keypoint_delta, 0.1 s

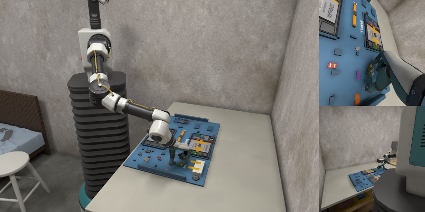R 98 661 839, 12 98 -16, 80 0 60, 30, tips 16 16 107, 16 78 108, 6 43 74, -10 40 66, -21 39 59. Base. Camera 682, 0 40 91, 100 0 0

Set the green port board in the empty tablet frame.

R502505503497500497504500502t500500500i500500500m500500500r500500500l500500500 B500500500
